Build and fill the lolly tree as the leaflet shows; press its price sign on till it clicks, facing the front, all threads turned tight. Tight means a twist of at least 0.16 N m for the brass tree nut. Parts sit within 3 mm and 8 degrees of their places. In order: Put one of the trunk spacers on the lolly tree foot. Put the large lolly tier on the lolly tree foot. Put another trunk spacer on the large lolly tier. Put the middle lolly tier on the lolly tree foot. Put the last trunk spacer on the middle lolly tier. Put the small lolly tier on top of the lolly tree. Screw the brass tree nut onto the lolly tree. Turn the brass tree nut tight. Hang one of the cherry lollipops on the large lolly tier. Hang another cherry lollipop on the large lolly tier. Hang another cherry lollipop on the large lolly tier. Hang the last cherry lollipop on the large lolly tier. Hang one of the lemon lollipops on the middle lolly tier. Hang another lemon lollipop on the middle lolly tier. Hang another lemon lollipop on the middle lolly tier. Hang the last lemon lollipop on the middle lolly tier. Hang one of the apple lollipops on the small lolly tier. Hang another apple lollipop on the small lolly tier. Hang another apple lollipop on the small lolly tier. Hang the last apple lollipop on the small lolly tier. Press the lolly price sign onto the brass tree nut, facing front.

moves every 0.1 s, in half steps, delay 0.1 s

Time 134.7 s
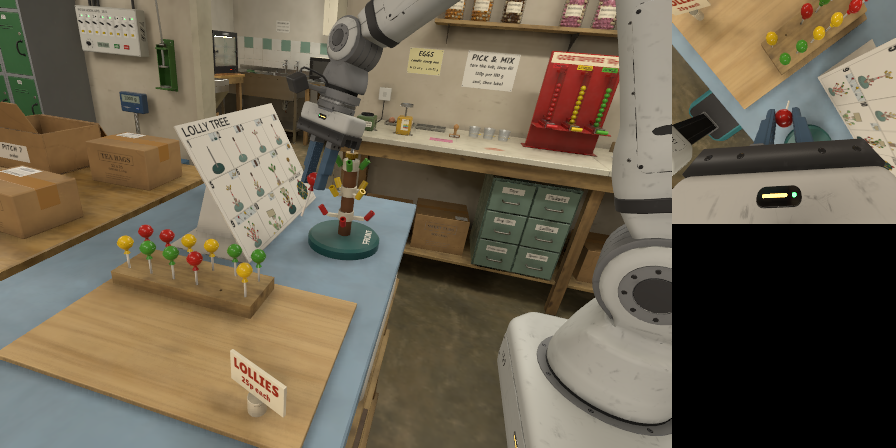C524 R497555409477597489431491571023e571455362

R580512559513474516500
R578514560514474514500
R577516562516474515500
R576518563517474513500
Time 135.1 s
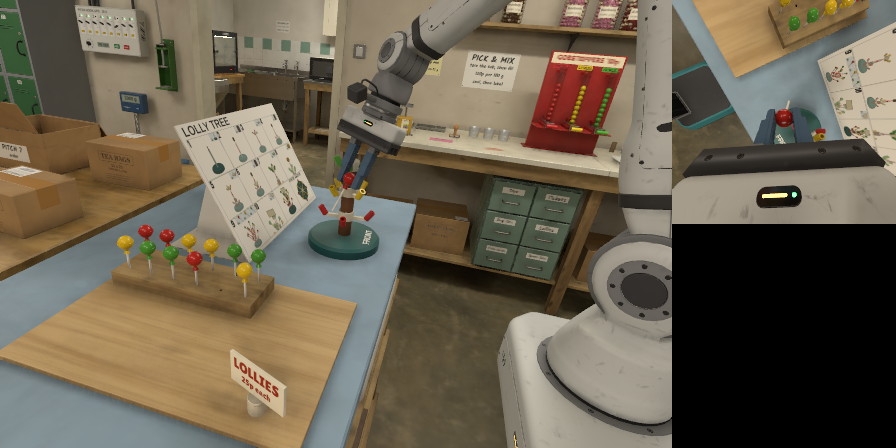C524 R515558423466594493420475555023e581453363

R576520563515474512500
R574520565515476510500
R569522565515476510500
R566520564516476508500
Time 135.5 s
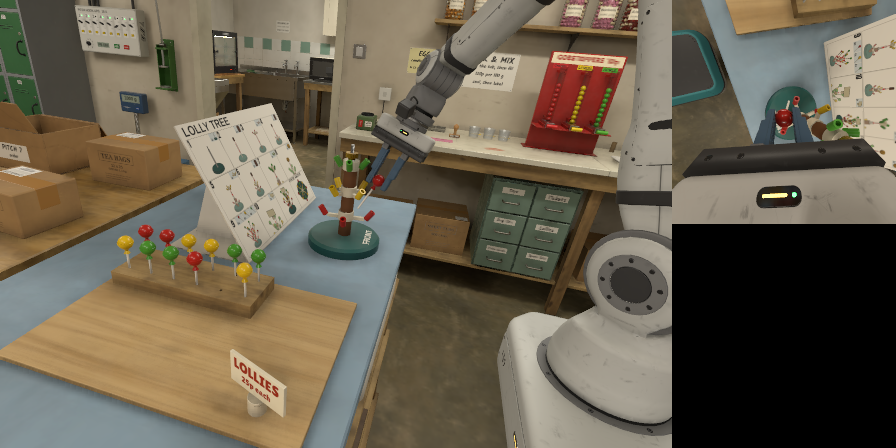C524 R530562435459591496415464537023e584454369

R559518559516478508500
R548518553514482508500
R537518544510486506500
R527516536509490505500
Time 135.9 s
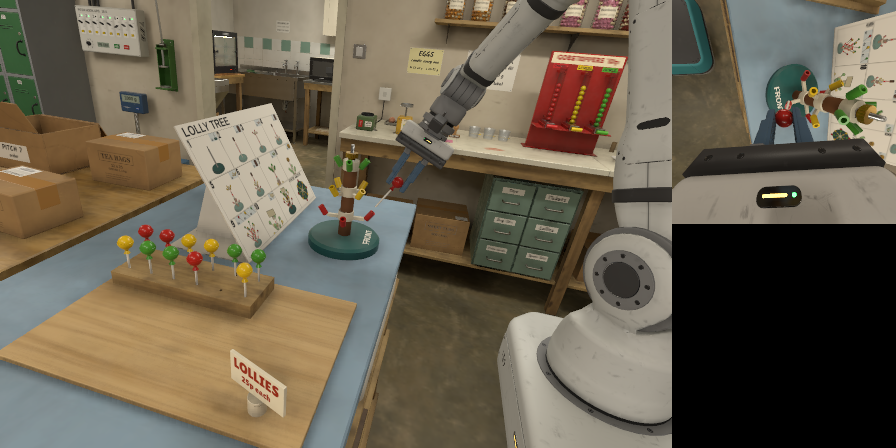C524 R540565446454589499413456522023e586456376

R516512525506492502500
R510506514504496501500
R504502506502498501500
hold
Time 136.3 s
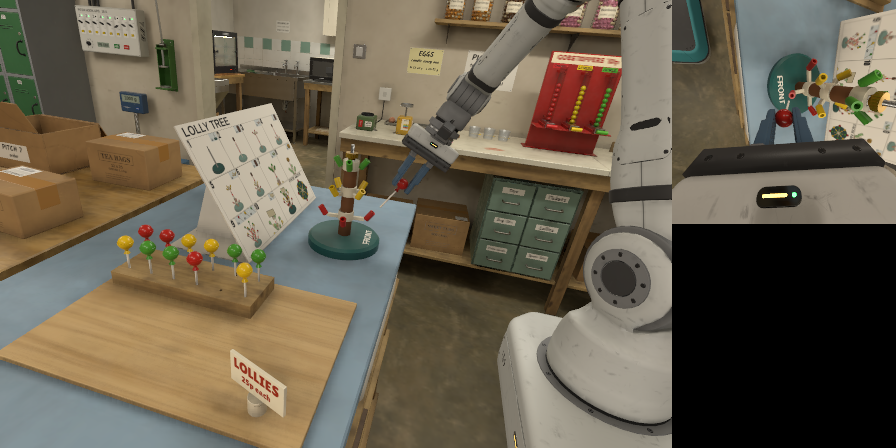C524 R542567450453588499413454517023e587458380

R500500500
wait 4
R494502498
R490504494
R484510492
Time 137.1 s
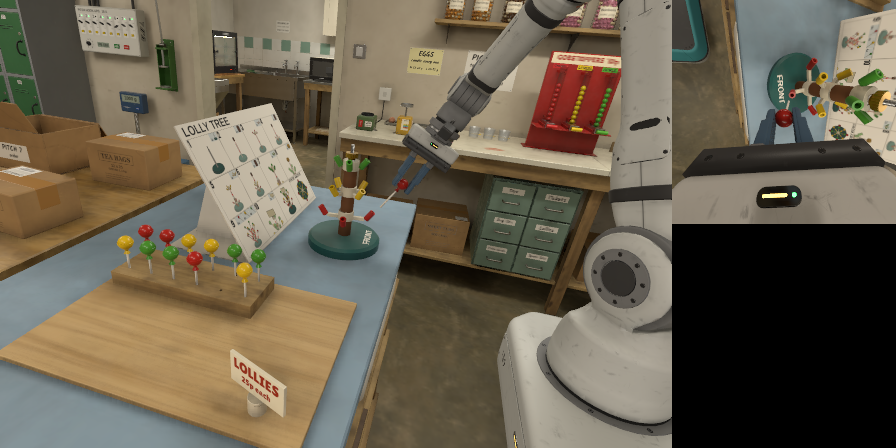C524 R541567450453588499413454517023e586458380

R483512494501500503500
R484516496
R485516499
R486518503
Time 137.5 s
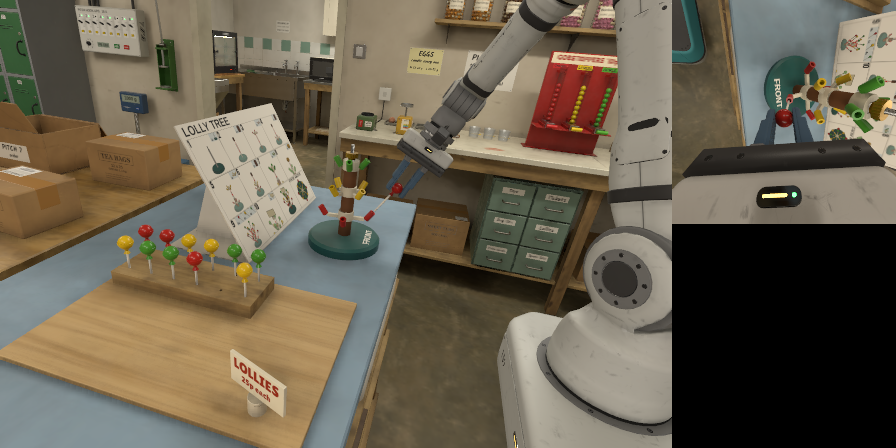C524 R538570448452588500414453517023e585458381

R486520503
R489518502
R491514501
R494506500
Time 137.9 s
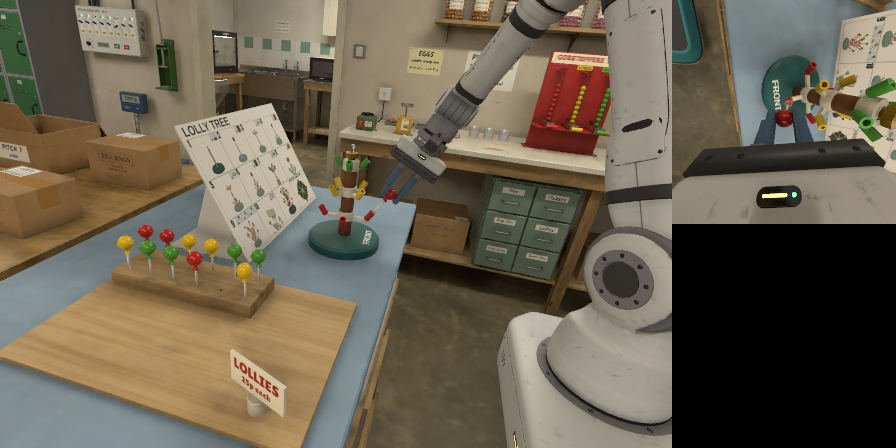C524 R536574449452588500414453517023e583460384

hold
hold
hold
R502500501500500500514
hold
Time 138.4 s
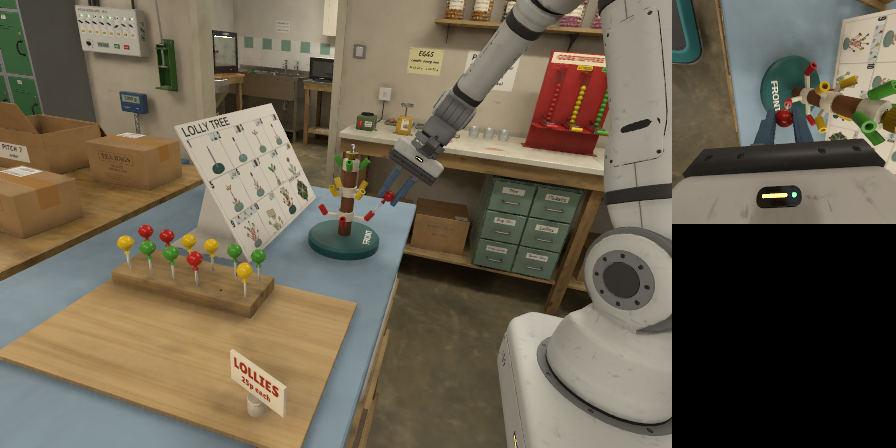C524 R535574449452588500414453517023e583460384

hold
hold
hold
hold
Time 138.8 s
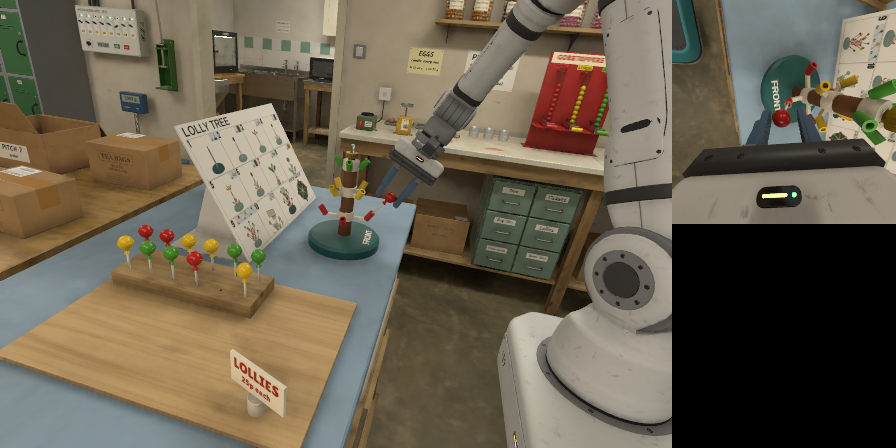C524 R535574449452588500414453517037e583460384

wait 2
R504492500
R507480498
R511458494
R506442485
R490434470501498498500
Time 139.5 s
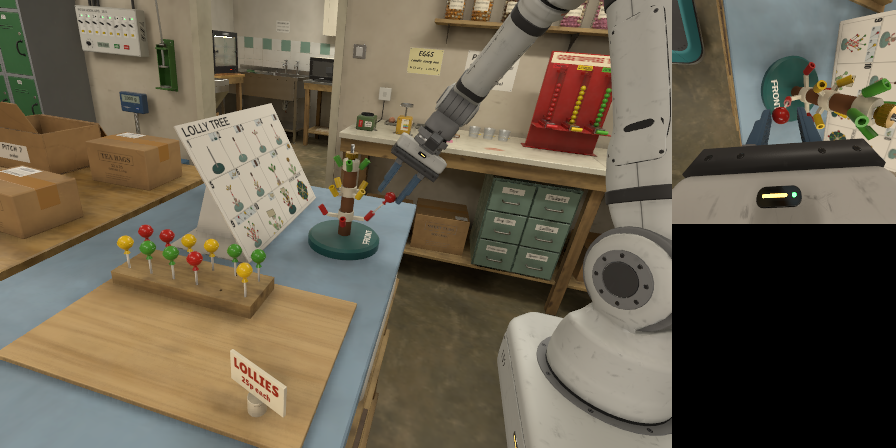C524 R537569448452588500414453517037e585457379

R467438457502494494500
R445452449503488493500
R430466443504482491500
R421482444504480491500
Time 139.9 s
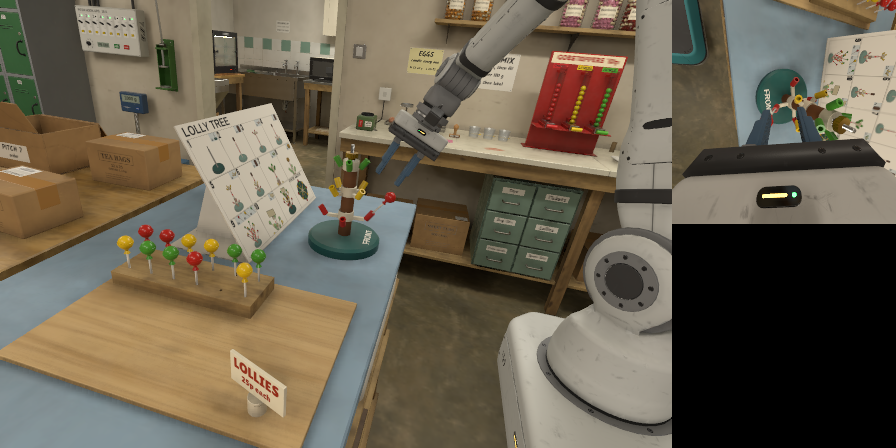C524 R529558440455589499411456512037e585454368

R419494443504480489500
R418504445502480490500
R417510447502478490500
R415514448502478490500
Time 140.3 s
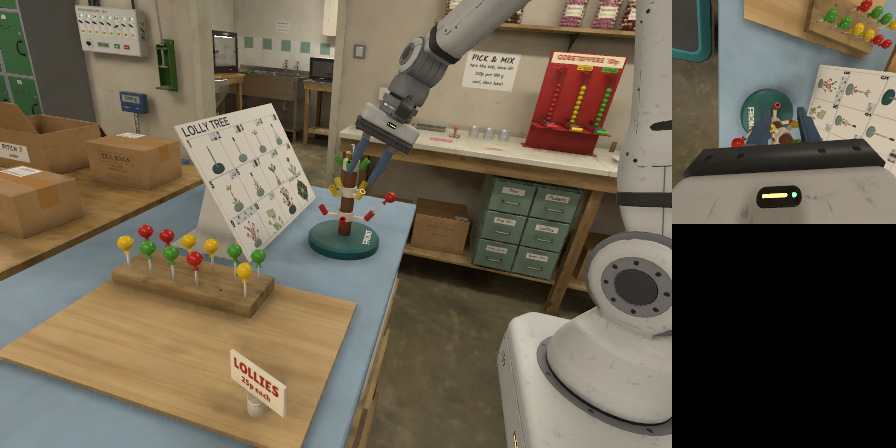C524 R513557428463593495407463498037e579454366

R415520448502478490500
R416522451502480490500
R418526452502480490500
R418528452502478490500
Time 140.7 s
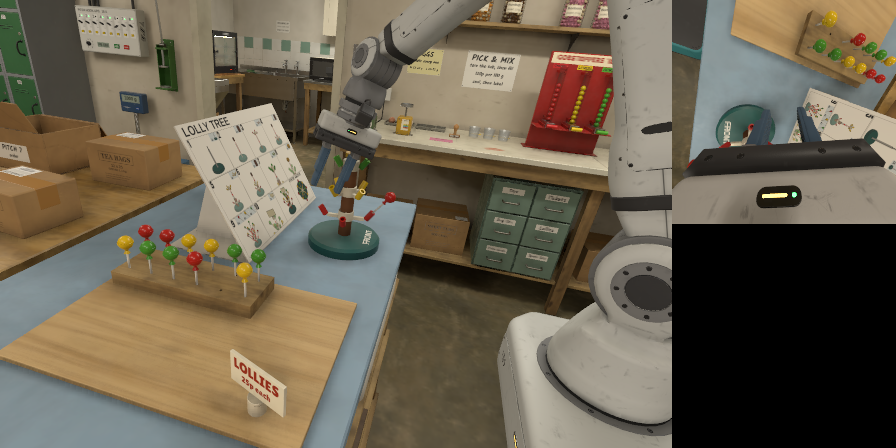C524 R499560420470595492406469485037e571456368

R418528452500478489500
R417530453500478489500
R417530453500478489500
R419530450499478491500
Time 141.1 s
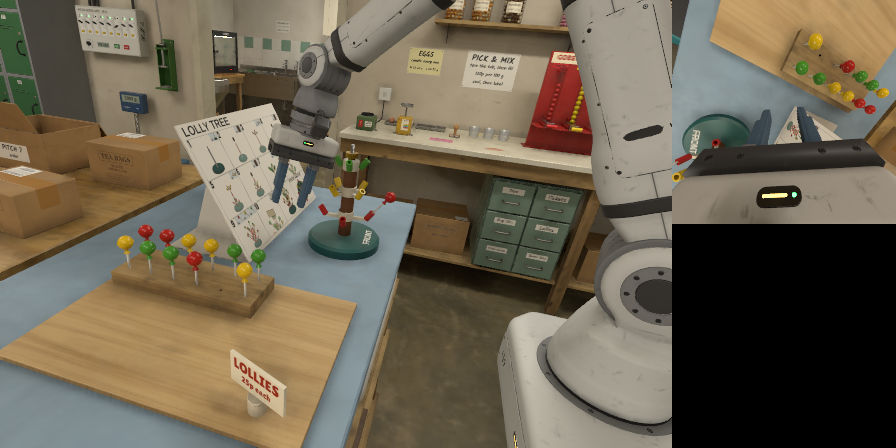C524 R480567409481597489407478469037e555463370

R420528450499478491500
R422526453498480493500
R423524454498484493500
R429520456500490496500
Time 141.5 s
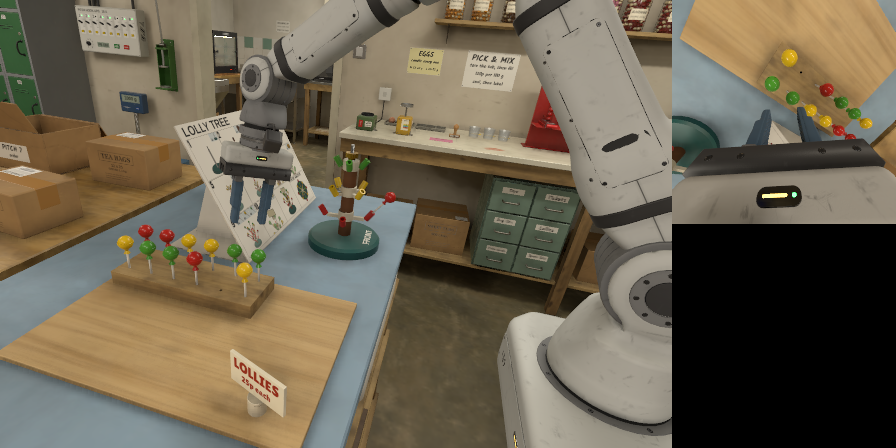C524 R464572400489598486412484456037e541471370

R438516459499494497500
R451512466
R461510474
R473506481
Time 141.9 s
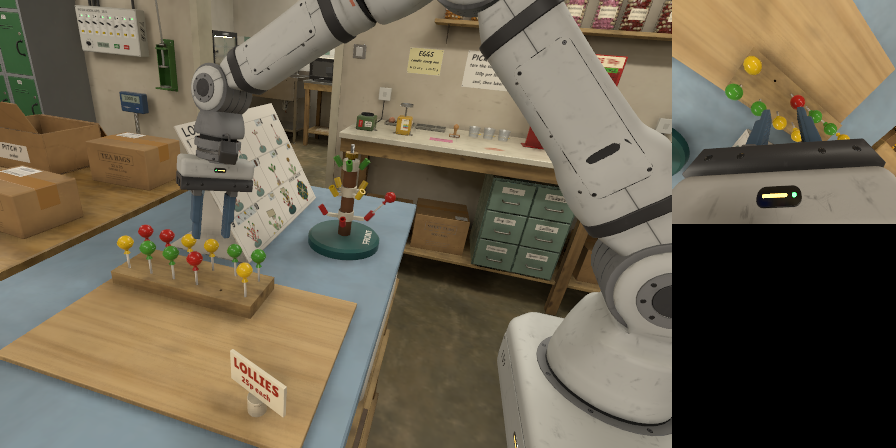C524 R452576392492599485413485453037e533477368

R483504487
hold
hold
hold
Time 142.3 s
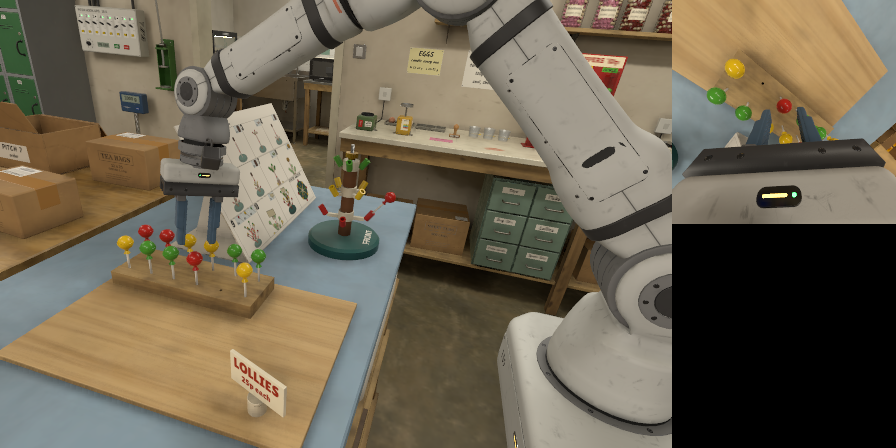C524 R449576390491598485413485453037e531478368

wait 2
R499512497
R497524497
R496538494
R496542494
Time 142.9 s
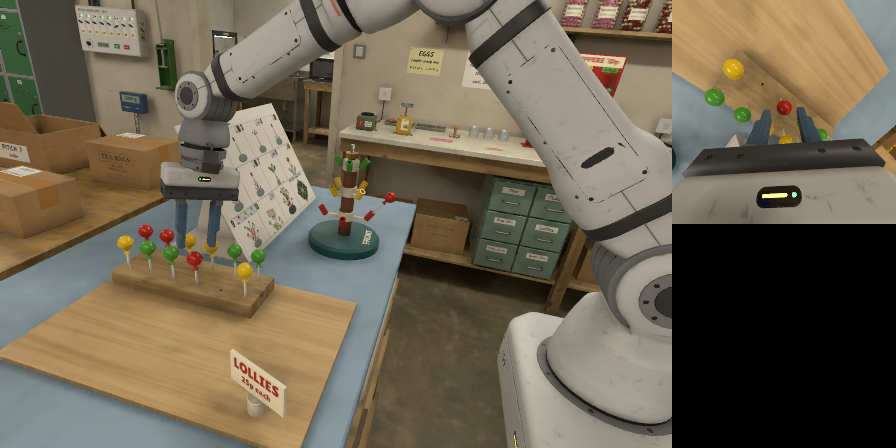C524 R449579390491598485413485453037e530480368

R498536495
R498526495
R499512497
R501504498
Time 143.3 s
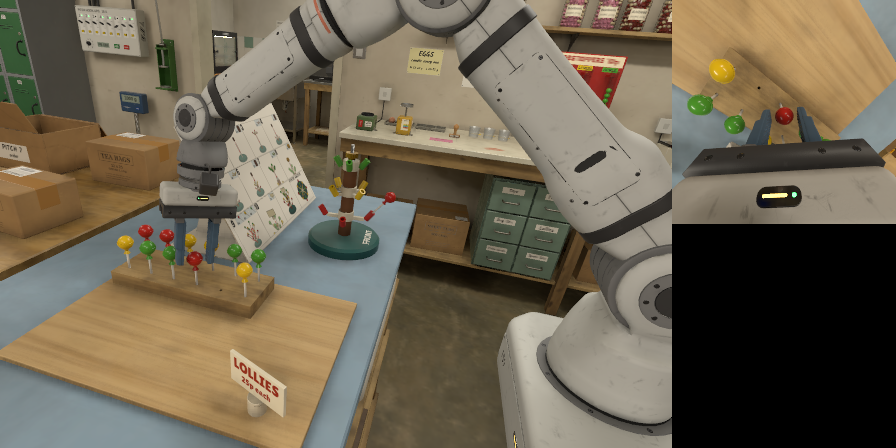C524 R448586389491598485413485453037e528482368

hold
R500500500500500500463
hold
hold
hold
